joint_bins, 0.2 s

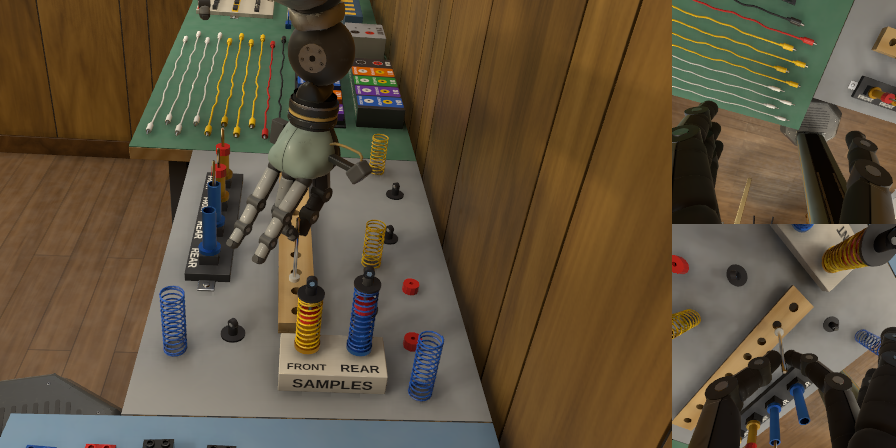R joints 114 41 -127 104 -70 15 -67, 505 -278 945, -8 -5 -100, -81 -58 10, 1, tips 0 -12 145, 23 96 135, 0 7 147, -23 93 137. L joints 140 49 -130 123 -74 26 -114, 445 275 1079, 0 0 -100, 0 -100 0, 126, tips 0 76 145, 23 -74 147, 0 -74 147, -23 -74 147. Torso joints 751. Base. Camera 312 -1001 1451, 27 79 -55, 96 -27 8

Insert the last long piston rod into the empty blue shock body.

146 126 129 149 124 138 147 0 128 128 128 128 126 130 128 128 128 128 128 128 128 128 128 128 128 128 128 255 128 128 128 128 128 128 128 128 128 128 128 128 127 128 128 128
